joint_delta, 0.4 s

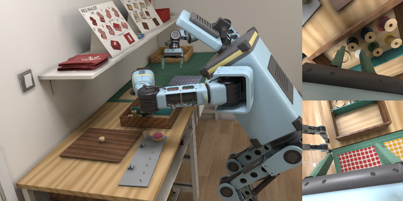R joints -14 125 48 93 145 -71 -72, 529 -278 212, -2 56 -83, 100 4 0, 110. L joints 122 27 -85 94 -91 94 -63, 539 107 87, 0 -1 -100, 76 -64 1, 38. Torso joints 306. Base. Camera -147 1464 749, 41 -83 -37, -91 -40 -11

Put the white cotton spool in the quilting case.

L496578507568504504424503 B500500500
